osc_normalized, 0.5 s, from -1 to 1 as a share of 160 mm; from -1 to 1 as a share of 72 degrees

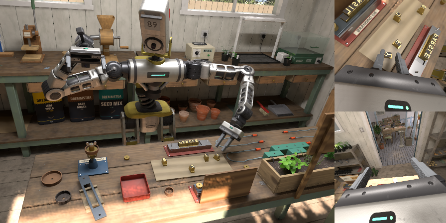R 368 -346 1296, 98 2 -21, 4 -100 8, 110. L 421 255 899, 26 -62 -75, -92 -38 0, 30. Base. Camera 1263 -335 1616, -83 29 -48, 28 96 9

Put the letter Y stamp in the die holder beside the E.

[0.000, 0.000, 0.000, 0.000, 0.000, 0.000, -1.00, 0.011, 0.010, -0.052, 0.001, 0.001, 0.003, 0.45, 0.000, 0.000, 0.000]
